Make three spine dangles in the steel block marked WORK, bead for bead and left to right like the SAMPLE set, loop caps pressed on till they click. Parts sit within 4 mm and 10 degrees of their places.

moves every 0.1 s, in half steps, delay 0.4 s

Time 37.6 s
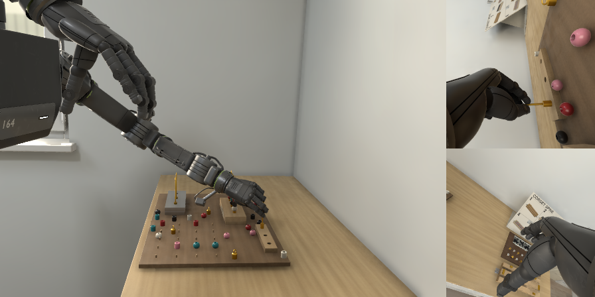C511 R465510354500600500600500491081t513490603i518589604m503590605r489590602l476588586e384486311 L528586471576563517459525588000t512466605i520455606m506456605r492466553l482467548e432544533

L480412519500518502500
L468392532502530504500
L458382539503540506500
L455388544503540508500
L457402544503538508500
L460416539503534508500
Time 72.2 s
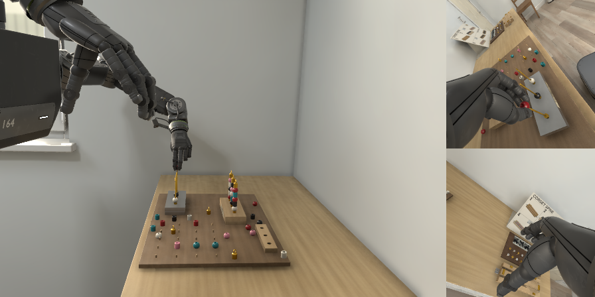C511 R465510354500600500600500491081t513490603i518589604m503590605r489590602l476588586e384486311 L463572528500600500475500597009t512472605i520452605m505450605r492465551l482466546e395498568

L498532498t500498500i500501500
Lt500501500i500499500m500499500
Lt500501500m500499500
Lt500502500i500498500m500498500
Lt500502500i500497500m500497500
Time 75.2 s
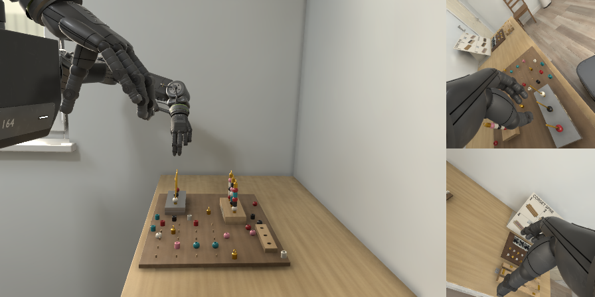C511 R465509355500600500600500491081t513490603i518589604m503590605r489590602l476588586e384486311 L464556521500600501481499598021t512478604i520443606m505444605r492467556l483467550e394496568

L503610425498518498500
L501622441498518498500
L502622451500516498500
L501616460500514500500
L498594470500510500500
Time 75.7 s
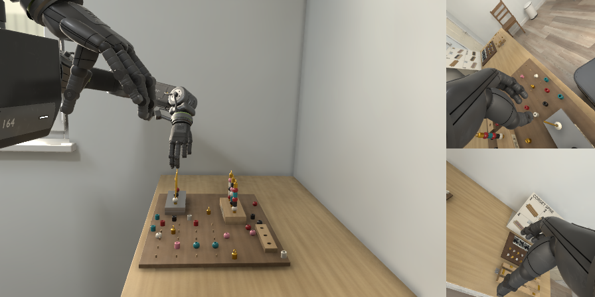C511 R465510354500600500600500491081t513490603i518589604m503590605r489590602l476588586e384486311 L466562498499600501495499600022t512478604i520443606m505444605r492467556l483467550e410508564

L498570484
L497540494
L498520498
hold
hold
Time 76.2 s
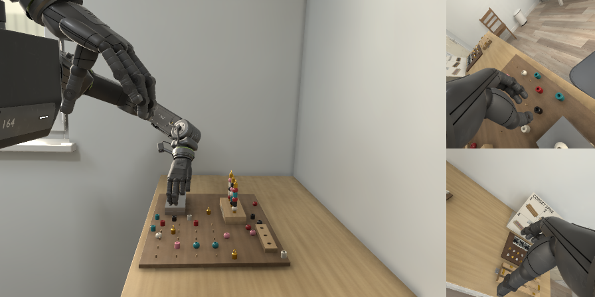C511 R465510354500600500600500491081t513490603i518589604m503590605r489590602l476588586e384486311 L467587486499600500508500600022t512478604i520443606m505444605r492467556l483467550e420521557

hold
L498510502
L498520502502500498500
L498530502
L500532502
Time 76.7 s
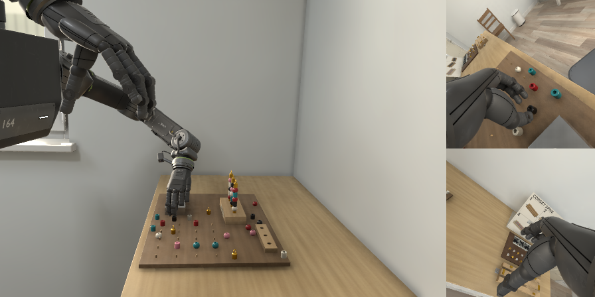C511 R465510354500600500600500491081t513490603i518589604m503590605r489590602l476588586e384486311 L467593485499600500509500600022t512478604i520443606m505444605r492467556l483467550e421524555

L498524502
hold
hold
Lt500497500i500504500m500503500
Lt500495500i500506500m500505500
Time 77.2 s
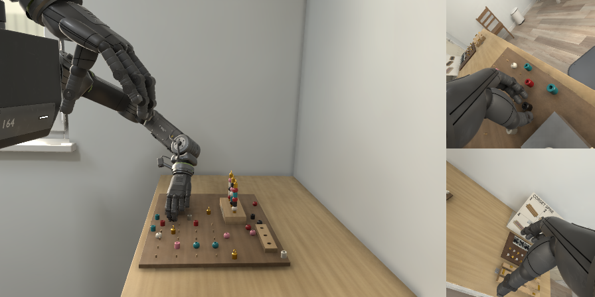C511 R465510354500600500600500491081t513490603i518589604m503590605r489590602l476588586e384486311 L467597485500600501509499600022t512478604i520443606m505444605r492467556l483467550e421526554

Li500507500m500505500
Lt500496500i500508499m500505500
Lt500496500i500508499m500505500
Lt500496500i499508499m500505500
Lm500506500
Lt501498499i499502499m500501499
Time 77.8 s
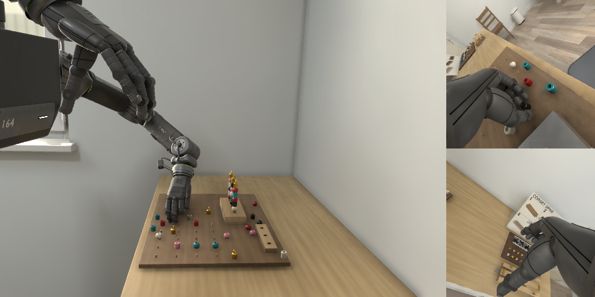C511 R465510354500600500600500491081t513490603i518589604m503590605r489590602l476588586e384486311 L467598485500600500509500600015t512475604i520446606m505447605r492467556l483467550e421526554

Lt501494498i499503498m500502498r500500499l500500499
Li499502499r500500498l500500498
Lr500500497
Lt501495499l500500498
hold
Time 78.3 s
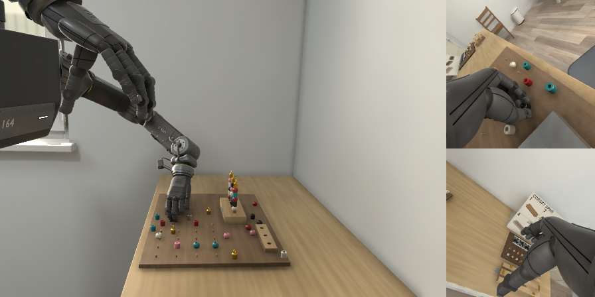C511 R465510354500600500600500491081t513490603i518589604m503590605r489590602l476588586e384486311 L467598485500600500509500600006t512473605i520454606m505453606r492467556l483467550e421526554

Lr500499498l500499499
hold
hold
L500488500
L498472502
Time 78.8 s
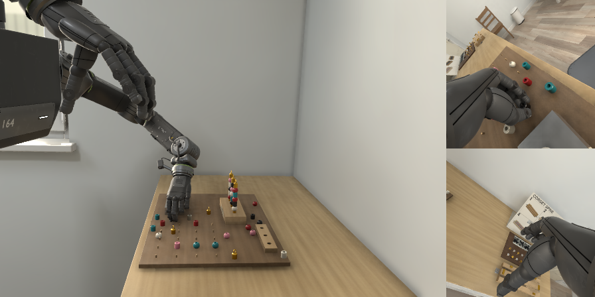C511 R465510354500600500600500491081t513490603i518589604m503590605r489590602l476588586e384486311 L467598485500600501509499600006t512472605i520453606m506453605r492467553l482467548e421526554

L499450506500492498500
L496432515500482500500
L495420521500470500500
L495412527500462500500
L496412531498456500500
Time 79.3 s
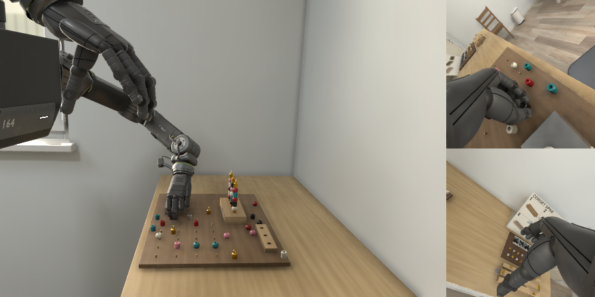C511 R465510354500600500600500491081t513490603i518589604m503590605r489590602l476588586e384486311 L467596485500600501509499600006t512472605i520453606m506453605r492466551l482466547e421526554

L496416533498456500500
L494426535498456500500
L495436539500456500500
L494450547500458500500m500501500l500500499
L493462555500462500500
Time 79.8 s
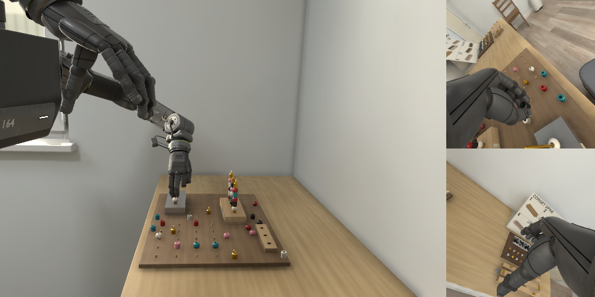C511 R465510354500600500600500491081t513490603i518589604m503590605r489590602l476588586e384486311 L467579490501600501485499599006t512472605i520453606m506453605r492466551l482466547e414516561

L492478551500470500500
L493490541500478500500
L495498525
L497500512
hold
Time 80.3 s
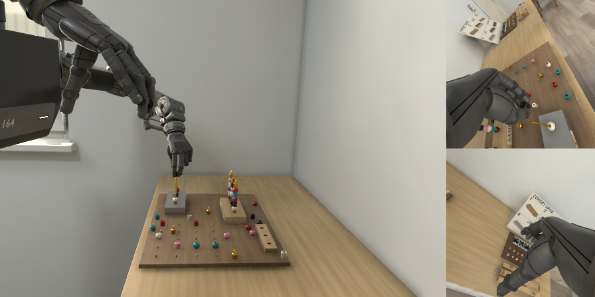C511 R465510354500600500600500491081t513490603i518589604m503590605r489590602l476588586e384486311 L466568499501600501457500590006t512471605i520453606m506452605r492466551l482466546e404505566

hold
L498498500
hold
L498504500
L498512500
L498522498
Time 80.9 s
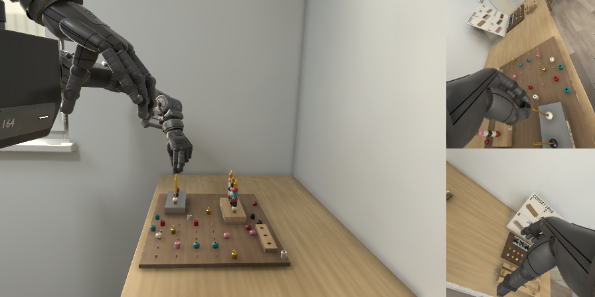C511 R465510354500600500600500491081t513490603i518589604m503590605r489590602l476588586e384486311 L465567503500600501450499587006t512471605i520453606m506452606r492466551l482466546e399501567

L498526498
L498534498
L498544500
L498556500
L498566500
L496566500
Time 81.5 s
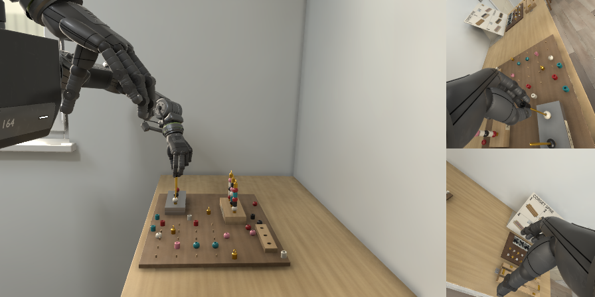C511 R465510354500600500600500491081t513490603i518589604m503590605r489590602l476588586e384486311 L466571503500600501451499587006t512471605i520453606m506452606r492466551l482466546e400502567

L498556500
L498540500t500498499i500501499
Lt501500500i500501500m500501500
Lt500501500i500499500m500499500
Lt500502500i500498500m500498500
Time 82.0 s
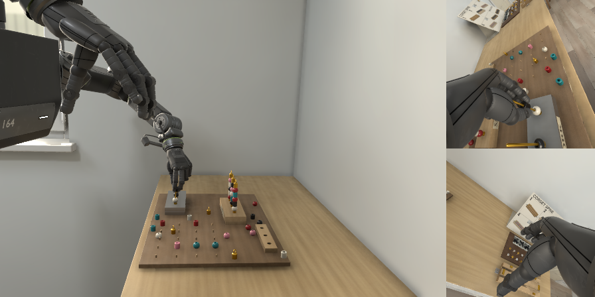C511 R465510354500600500600500491081t513490603i518589604m503590605r489590602l476588586e384486311 L465583503500600501451500587006t512471605i520453606m506452606r492466551l482466546e403507566

Lt500502500i500497500m500497500
Lt500503500i500497500m500496500
Lt500503500i500494500m500494500r500500502l500500501
Lm500496500l500501502
Li500497500
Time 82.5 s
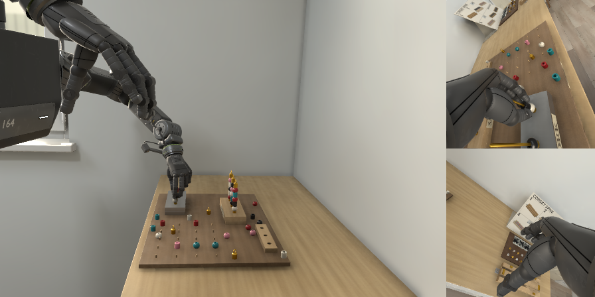C511 R465510354500600500600500491081t513490603i518589604m503590605r489590602l476588586e384486311 L465587503500600501451499587009t512473605i520451606m506451606r492466551l482466546e404509565

Lr499500502l500501502
hold
Ll500500501
Lr500500501l500500501
hold
Lr500500501
hold
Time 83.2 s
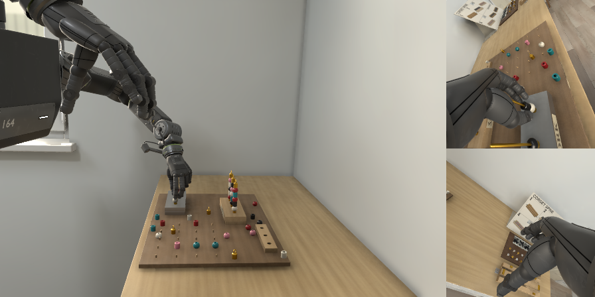C511 R465510354500600500600500491081t513490603i518589604m503590605r489590602l476588586e384486311 L465587503500600501451499587018t512476605i520445606m506445606r491466554l482468549e404509565

L498496500
L498484500
L498464500
L498432500
L491412495t500501500i500498500m500498500
L464434472498510502500
L437474445498522502500
L420514421498532502500
L424538405498538500500
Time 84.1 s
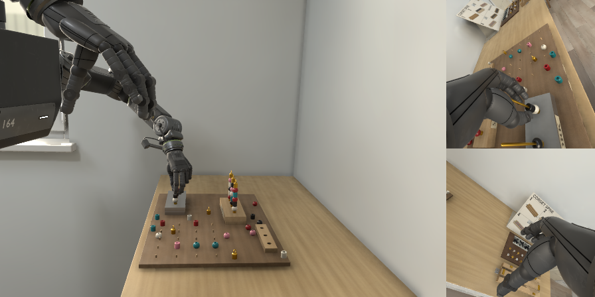C511 R465510354500600500600500491081t513490603i518589604m503590605r489590602l476588586e384486311 L466582503501600501451499587018t512477605i520445606m506445606r491466555l482468550e403507566

L448552391498540500500e561568474
L478558384498540500500
L504560385500538500500
L519558393500534500500
L518552419500524500500
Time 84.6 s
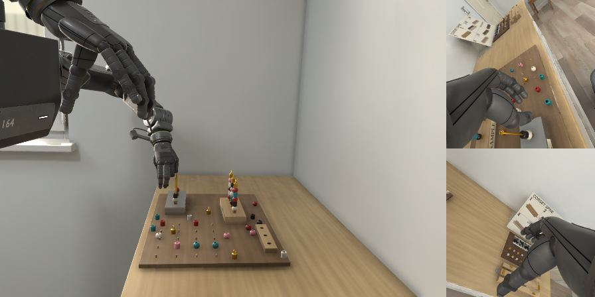C511 R465510354500600500600500491081t513490603i518589604m503590605r489590602l476588586e384486311 L455577493500600501464500593021t512477605i520443606m506443606r491466555l482468550e402506566

L512544450500514500500
L503530477
hold
hold
hold
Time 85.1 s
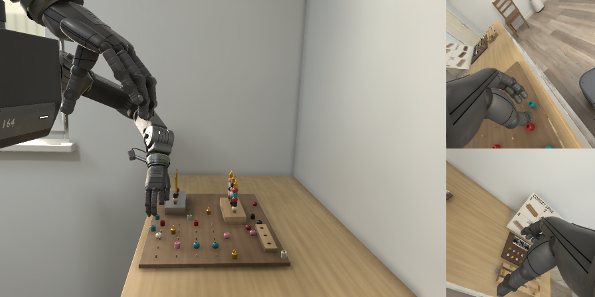C511 R465510354500600500600500491081t513490603i518589604m503590605r489590602l476588586e384486311 L455589470499600500488500599021t512477605i520443606m506443606r491466555l482468550e419524556

hold
L500510500
L500520502498502500500
L500530502
L500530502
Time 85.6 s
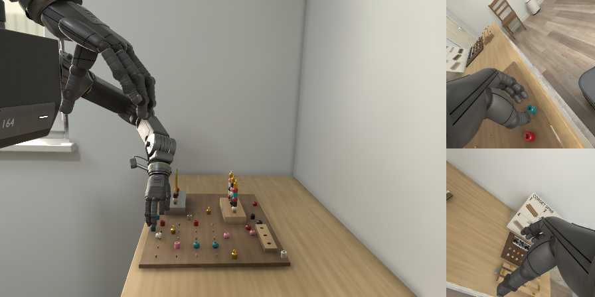C511 R465510354500600500600500491081t513490603i518589604m503590605r489590602l476588586e384486311 L455593468500600500491500600021t512477605i520443606m506443606r491466555l482468550e422528553

L498522500500500498500
hold
hold
Lt501496500i500504500m500503500
Lt501494500i500506500m500506500
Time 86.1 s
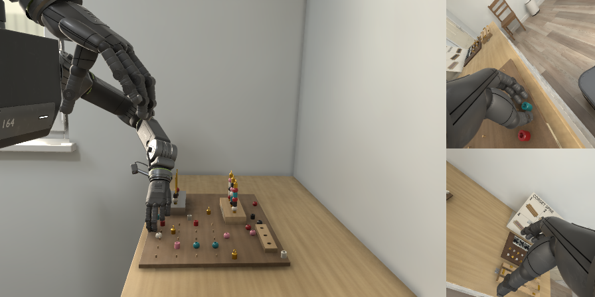C511 R465510354500600500600500491081t513490603i518589604m503590605r489590602l476588586e384486311 L456597468499600499492500600021t512477605i520443606m506443606r491466555l482468550e422529552

Li500507500
L498502502t500494500i500507500m500506500
Lt500493500i500507500m500506500
Lt500493499i500507499m500506499
Lt500491499i500506499m500506499
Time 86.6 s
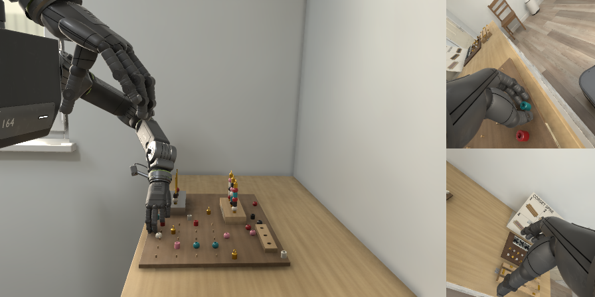C511 R465510354500600500600500491081t513490603i518589604m503590605r489590602l476588586e384486311 L456598468500600500492500600016t512476605i520447606m506447606r491466555l482468550e421530552

Lt501493498i499503499m499502499
Lt501491497r500500498l501499499
Ll501499498
Li499503499m500501499r500500498
Lm500502499r500500498l500500498
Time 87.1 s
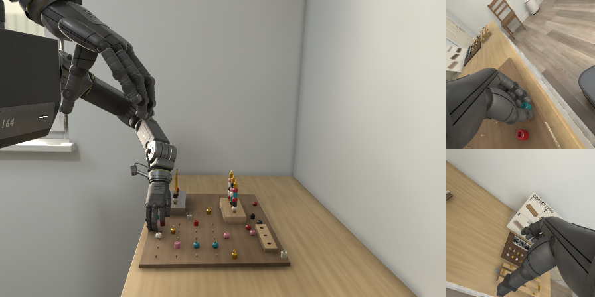C511 R465510354500600500600500491081t513490603i518589604m503590605r489590602l476588586e384486311 L456598468500600500492500600006t512474606i521455606m506454606r491466555l482468550e421530552

hold
hold
L498486500
L501466506
L503438526500494500500
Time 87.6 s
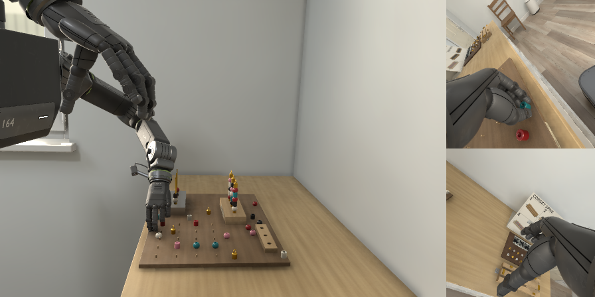C511 R465510354500600500600500491081t513490603i518589604m503590605r489590602l476588586e384486311 L456598468500600500492500600005t512472605i520455606m505454605r491466553l482467548e421530552

L508418549500486500500
L509404573500478500500
R496498502 L513398587500472500500
L516400597500470500500
L519408604500470500500
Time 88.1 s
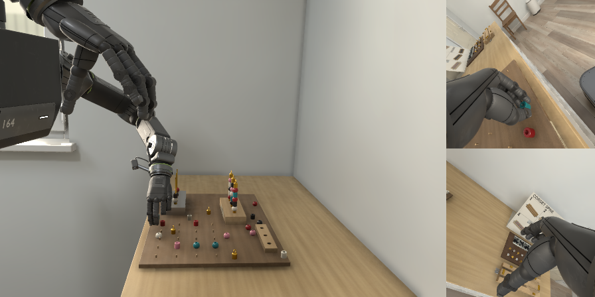C511 R465510354500600500600500491081t513490603i518589604m503590605r489590602l476588586e384486311 L456592470500600500490500600005t512472605i520454606m505454605r491466552l482467547e421528553

L520424616500470500500
L522444626500468500500
L522466630500470502500
L521486624500472502500
L519496602500478500500
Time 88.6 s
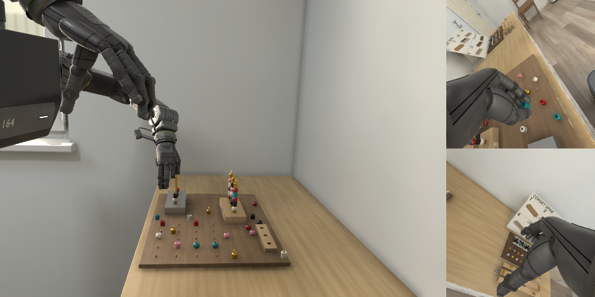C511 R465510354500600500600500491081t513490603i518589604m503590605r489590602l476588586e384486311 L459573488501600500471500596005t512472605i520454606m505454605r491466552l482467547e409511564

L514502577500484500500t501494499i499505498r500499499l500499499
L506502546
hold
hold
hold
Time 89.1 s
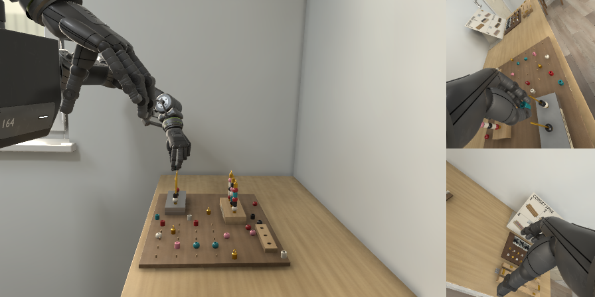C511 R465509355500600500600500491081t513490603i518589604m503590605r489590602l476588586e384486311 L464567512500600499453501588005t512472605i520454606m505454605r491466552l482467547e395498568

hold
hold
hold
L498498498
hold
hold
L498500498
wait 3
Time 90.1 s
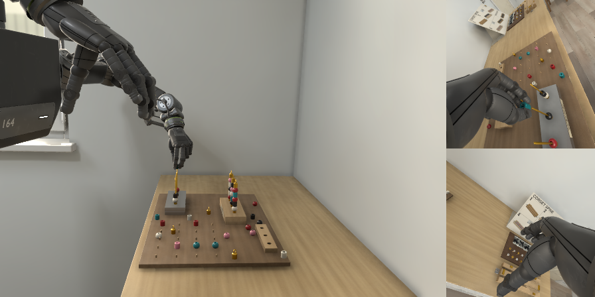C511 R465510355500600500600500491081t513490603i518589604m503590605r489590602l476588586e384486311 L464567516500600499451500587005t512472605i520455606m505454605r492465551l482466546e394496568

L498508498
L498516496
L498524496
L498528496
L498538498
L498548500
L498562500
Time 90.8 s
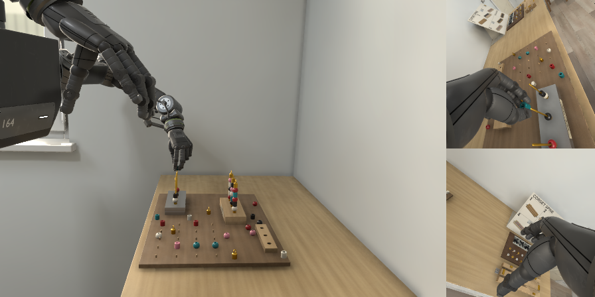C511 R465510355500600500600500491081t513490603i518589604m503590605r489590602l476588586e384486311 L464569516500600499451500587005t512472605i520455606m505454605r492465551l482466546e394497568

L498568500
L498562500
L498548500t502494499i499503499
L498530500t501498500i500501500m500501500
Lt500501500i500499500m500499500
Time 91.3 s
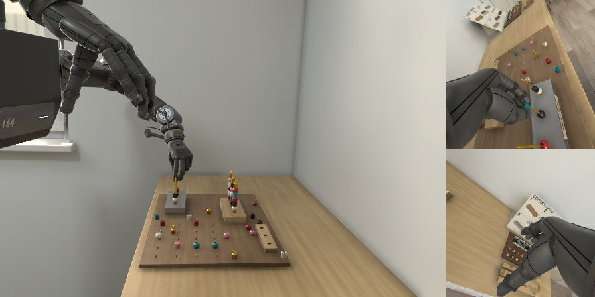C511 R465510355500600500600500491081t513490603i518589604m503590605r489590602l476588586e384486311 L464579515500600499451500587005t512472605i520455606m505454605r492465551l482466546e397500568

Lt500501500i500499500m500498500
Lt500502500i500498500m500498500
Lt500502500i500497500m500497500
Lt500505500i500493500m500494500r500500501l500500501
Lt501503499i499493499r500501502
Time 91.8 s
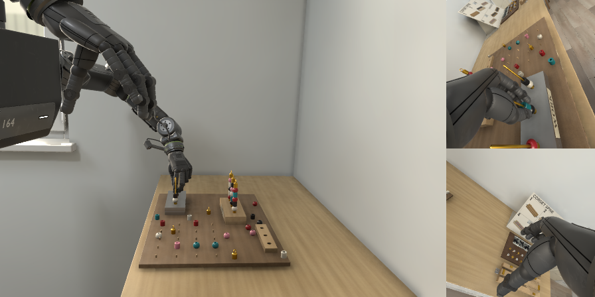C511 R465510355500600500600500491081t513490603i518589604m503590605r489590602l476588586e384486311 L464587515500600499451500587007t512473605i521454606m505453606r492465551l482466546e400504567

Lt501501499m500496500r500501503
Ll500500501
Lt500499500i500499500r500500502l500500501
Ll500500501
Lr500500501l500500501
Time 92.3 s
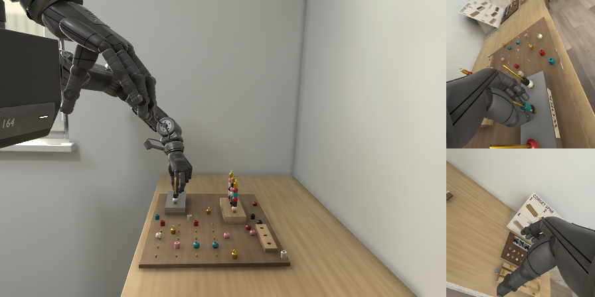C511 R465510355500600500600500491081t513490603i518589604m503590605r489590602l476588586e384486311 L464587515500600499451500587018t512477605i520447605m505447605r492466552l481466547e400504567

Ll501501502
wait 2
L498482500
L498462500
L498430500
L498402498t500502500i500498500m500498500
L498380498500504500500
L499376494500510500500
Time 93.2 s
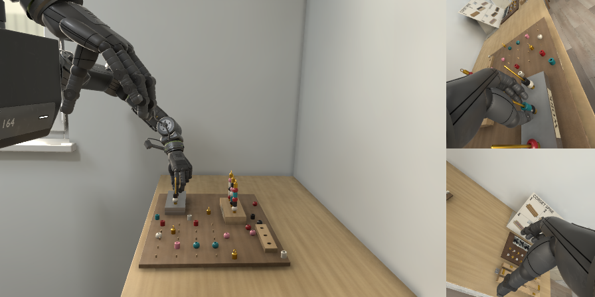C511 R465510355500600500600500491081t513490603i518589604m503590605r489590602l476588586e384486311 L465586515500600499451500587018t512476605i520445605m505446605r492466555l482467550e400504567

L509416473500522500500
L522470449500534500500
L533532427500540500500
L540574418500542500500e599586472
L540596416500540500500e604590459
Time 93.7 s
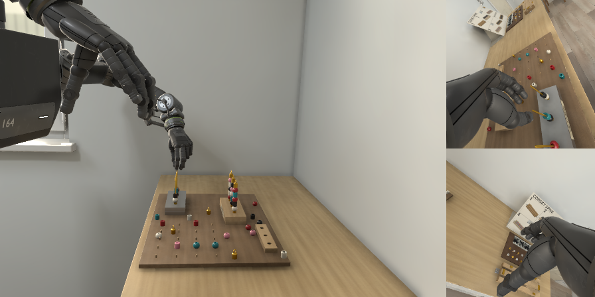C511 R465510354500600500600500491081t513490603i518589604m503590605r489590602l476588586e384486311 L465565515500600500454500589022t512478605i520444605m505444605r492466555l482467550e394496568

L538602415500540500500
L534602419500538500500
L531596426500534498500
L523582445500526498500
L514562464
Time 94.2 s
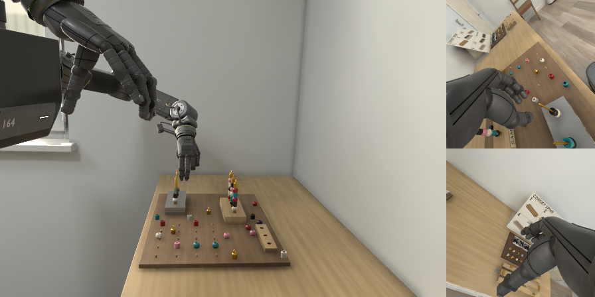C511 R465510355500600500600500491081t513490603i518589604m503590605r489590602l476588586e384486311 L472574501500600500479500598022t512478605i520443605m505444605r492466555l482467550e408509564

L504538483
L499518494502502498500
hold
hold
hold
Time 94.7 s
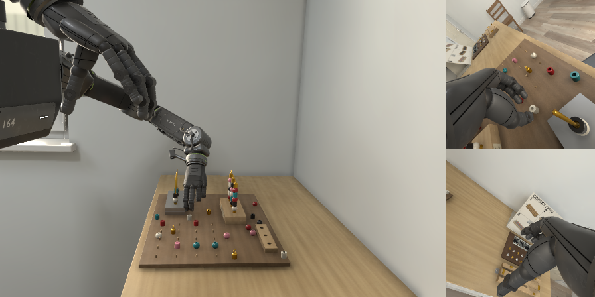C511 R465510354500600500600500491081t513490603i518589604m503590605r489590602l476588586e384486311 L478591488499600499499501600022t512478605i520443605m505444605r492466555l482467550e423524554

L498510502
L498520502498502500500
L498530502
L498530502
L498522502
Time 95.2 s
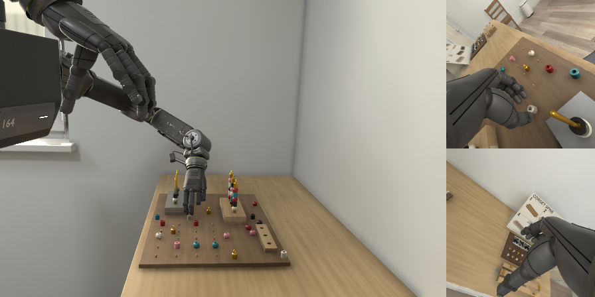C511 R465510354500600500600500491081t513490603i518589604m503590605r489590602l476588586e384486311 L478593488500600500500500600022t512478605i520443605m505444605r492466555l482467550e424525553

hold
L498502500
Lt500496500i500502500m500503500
Lt500494500i500504500m500505500
Lt501493500m500505500
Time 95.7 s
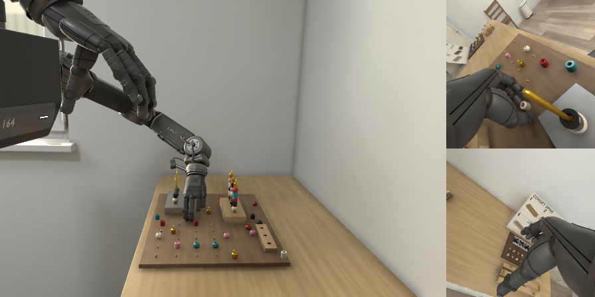C511 R465510354500600500600500491081t513490603i518589604m503590605r489590602l476588586e384486311 L478598488500600499500501600022t512478605i520443605m505444605r492466555l482467550e424527551

Lt501493499i500504500m500506499
Lt501492499i500504500m500506499
Lt500493499i500504500m500505500
Li500504500m500504500
Lt500499500i500505500
Lt500496499i500501500m500501500
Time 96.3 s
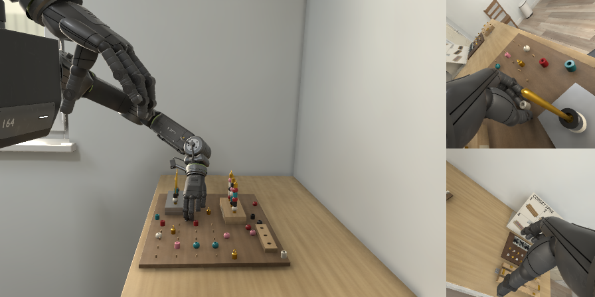C511 R465510354500600500600500491081t513490603i518589604m503590605r489590602l476588586e384486311 L478598488500600500500500600015t512475605i520447605m505448606r492466555l482467550e425527551

Lt501494498i499501499m500501499r500500498l500500499
Lt501492498i499502499m500503499l500500498
Lr500500497
Ll500500498
hold
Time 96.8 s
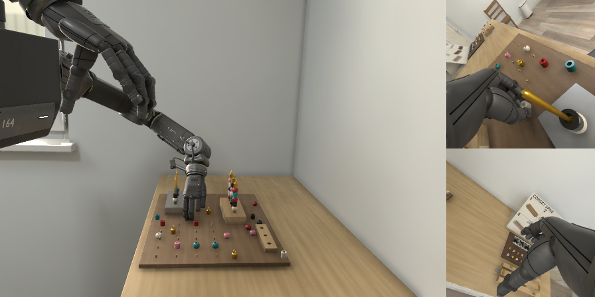C511 R465510354500600500600500491081t513490603i518589604m503590605r489590602l476588586e384486311 L478598488500600500500500600006t512472605i520452606m505454605r492466555l482467550e425527551

hold
L498486500
L499470506
L503446526500498500500
L508428549500494500500
L511416573500492500500
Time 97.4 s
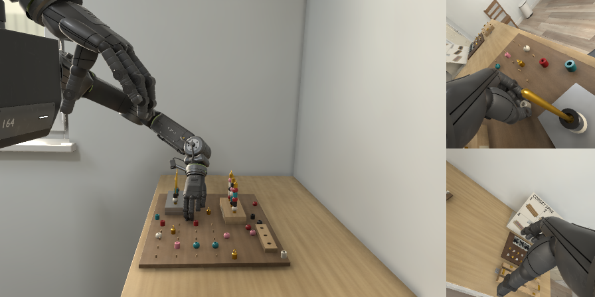C511 R465510354500600500600500491081t513490603i518589604m503590605r489590602l476588586e384486311 L478598488500600499500501600006t513471605i520451606m505454606r492466552l482467547e425527551

L513410589500488500500
L504412598500488500500
L493416604500488500500
L471428604500488502500
L448440603500488502500
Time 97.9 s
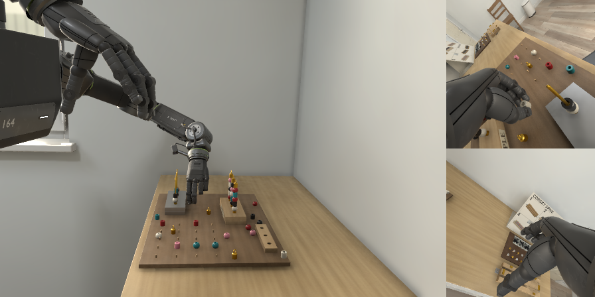C511 R465510354500600500600500491081t513490603i518589604m503590605r489590602l476588586e384486311 L479586496500600500497500600005t513470605i520451606m505454606r492466552l482467547e422522555

L429458595500488502500
L422470584500488500500
L429482563
L445488545500494500500
L467494524
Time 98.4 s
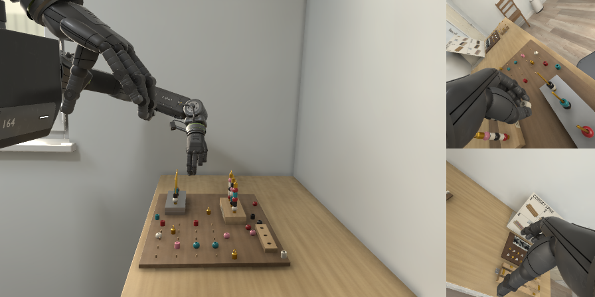C511 R465510355500600500600500491081t513490603i518589604m503590605r489590602l476588586e384486311 L475571517500600500488500599005t513470605i520451606m505454606r492466552l482467547e410509564

hold
hold
L496500500500500502500t499494498m500503498r500499499l500499499
hold
hold
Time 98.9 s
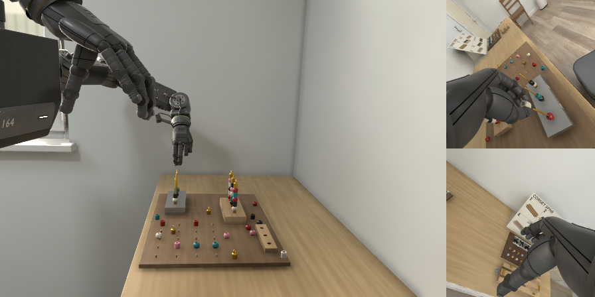C511 R465509355500600500600500491081t513490603i518589604m503590605r489590602l476588586e384486311 L464567528501600500483500599005t513470605i520451606m505454606r492466552l482467547e396498568

L498508500
L500516500
L500524500
L500528500
L498538500
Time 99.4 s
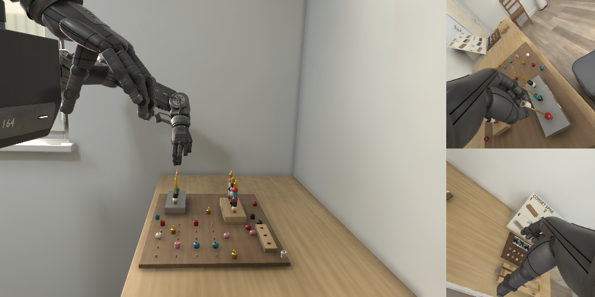C511 R465510355500600500600500491081t513490603i518589604m503590605r489590602l476588586e384486311 L463567528500600500483500599005t512470605i520451606m505454605r492465551l482466546e395497568

L498548500
L498562500t501494499
L498568500
L498562500
L498548500t500496499
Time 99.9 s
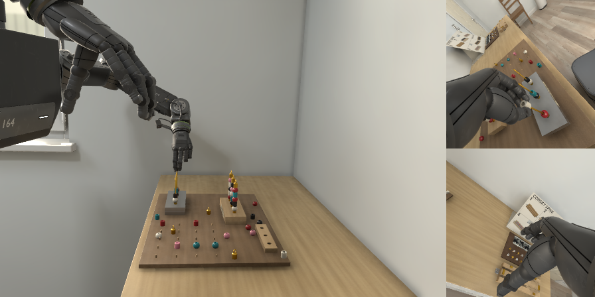C511 R465510355500600500600500491081t513490603i518589604m503590605r489590602l476588586e384486311 L464572529499600500483500599005t512470605i520451606m505454605r492465551l482466546e397499568

L496530500t500499500i500501500m500501500
Lt500501500i500499500m500499500
Lt500501500i500498500m500498500
Lt500502500i500498500m500498500
Lt500502500i500497500m500497500
